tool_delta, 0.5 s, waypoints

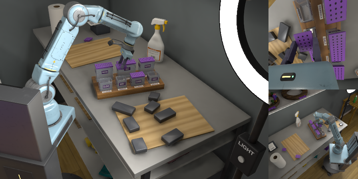R -53 764 1296, -37 91 -18, -26 9 96, 45. Base. Camera 936, 2 59 81, 100 -3 0

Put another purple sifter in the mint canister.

R482499545502501496491 B500500500
